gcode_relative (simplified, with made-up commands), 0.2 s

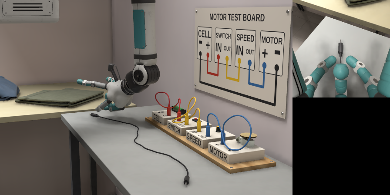R 366 235 45, -39 75 -54, 71 -13 -69, 92, tips 0 -123 125, 111 -36 129, 10 15 147, 12 -17 93, -18 -5 147. Base. Camera -40 -1259 383, 35 92 -20, 93 -36 -1

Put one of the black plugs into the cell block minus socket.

G91 G1 X-1.4 Y2.4 Z-1.2 A0.1 B-0.3 C0.0 S91.5
